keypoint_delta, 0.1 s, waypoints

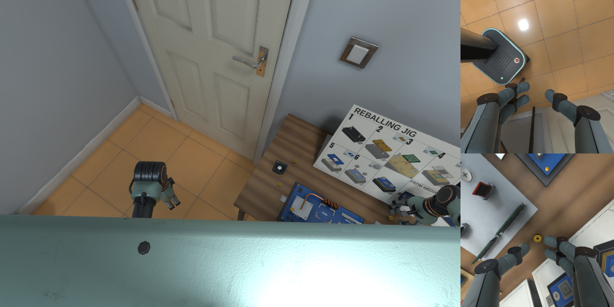R 623 817 137, 1 100 -1, -24 1 97, 22, tips 0 -20 145, 12 19 147, -12 19 147. L -225 790 199, -3 100 -3, -62 1 78, 24, tips 0 21 145, 12 -20 147, -12 -20 146. Base. Camera 872, 0 90 44, 100 0 0

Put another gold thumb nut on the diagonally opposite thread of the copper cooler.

R500525500499500504501500496t500500500i500500500m500500500 L500500500497500503502500496t500500500i500500500m500500500 B500500500
